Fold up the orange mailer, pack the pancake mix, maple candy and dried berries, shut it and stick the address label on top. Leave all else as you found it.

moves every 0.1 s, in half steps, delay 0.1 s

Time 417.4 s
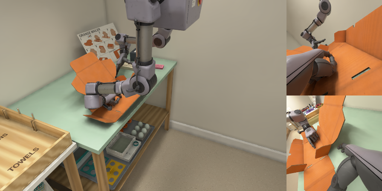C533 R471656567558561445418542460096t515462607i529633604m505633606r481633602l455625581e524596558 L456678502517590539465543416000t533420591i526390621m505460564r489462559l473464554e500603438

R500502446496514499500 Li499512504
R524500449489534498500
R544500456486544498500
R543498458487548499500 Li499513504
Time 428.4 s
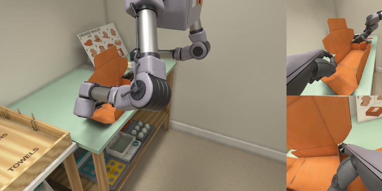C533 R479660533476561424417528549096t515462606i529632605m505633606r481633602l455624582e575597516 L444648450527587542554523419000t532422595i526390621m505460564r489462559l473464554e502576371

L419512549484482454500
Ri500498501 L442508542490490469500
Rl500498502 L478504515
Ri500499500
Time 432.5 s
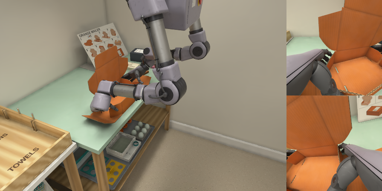C533 R478660532477561424417528548096t515462606i529633605m505633606r481633602l455626581e575597516 L451661479535574558585500447096t513511623i527381615m505396625r483390620l460397603e524596410

R503512497l500499501 L528500544508508494500t502487501i499513507m500509501r500503501l500499500
L535500542507510495500t501496499r501506502l501502501
L538504544512510492500t501495499i499518509m500507500r501508502l501504502
Ri500496504l500501500 L541508553519512488500t502489502i497529514m500511499r501508501l501505503
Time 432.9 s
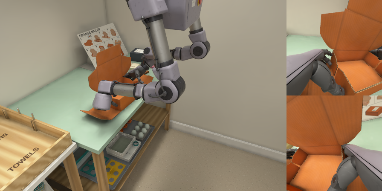C533 R479660534476561424418529549096t515462606i529635601m505634605r481633602l455626581e576597518 L453659485538569562585500448090t514495625i528374612m505405626r484394621l460398603e525597415

Ri499495505 L534508552519510488500t503487503i498524511m500512499r501509500l501506503
Rm500498501l500500501 L518502532512506492500t502487501i499516506m500506499r501509500l502507503
Ri499495504l500499502 L509500514507504495500t501488497i499514502
Lt501494497i500506500m500498500
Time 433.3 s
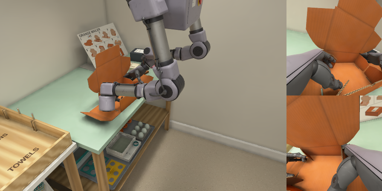C533 R479660533477561424417528548096t515462606i529634603m505634605r481633602l455626581e575597517 L460660495546558568583500444052t515479627i525408628m505416625r485405622l462406607e524598420

Rt489508504i499494504 Lt500505499m500496500r500499500l500500501
Ri499495504 Lt499520501i501493499m500492501r500498500l500498500
Ri499495504 Lt499528500i501490498m500489500r500496500l499498499
Ri499495504 Lt500525499i501490498
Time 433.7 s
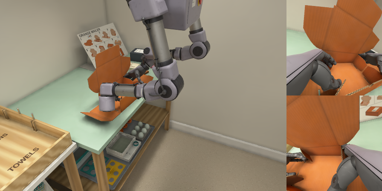C533 R479660534477561424417528548096t515462606i529633604m505633605r481633602l455625581e575597517 L460660495547557568582500443060t515485626i524410627m505409625r485405622l462406607e524598420

Lt500519497i501493498m500494500
Rt489508505i499495505 Lt500514497m500496500
Rm500499500 Lt500516496i500496500m500492500r500496500l499498499
Lt500515496m500492499
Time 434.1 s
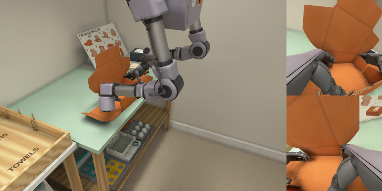C533 R478660533477560424417528547096t515462606i529632604m505633606r481633602l455625582e575597517 L460660495546557568582500443086t515503624i525401625m505403625r485402622l462405606e524598420

Lt500514496m500492499
Rm500501500 Lt500503500i500503500m500500499r500502500l499494497
L502502494t500498501i500505500m500505500r500505500l499497499
Ri500496503 L502502491t500496500l500501501
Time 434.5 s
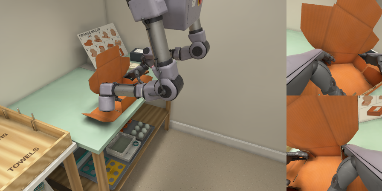C533 R478660533478560423416528547096t515462606i529632605m505633605r481633602l455625582e574597517 L459660495546557568582500443092t515507624i525401626m505398625r484400622l461400604e524598420

Rt489509505i500497502 L496500486496500502500t500496500i500504500m500506501r500505500l501506503
Rl500500499 L493498481493500505500t500496500i500505500m500505500r500505500l502507503
L487498472488500508500t500496500m500505500r500505500l502507503
L485496465485500511500t499495500i499505500m500505500r500505500l502507503
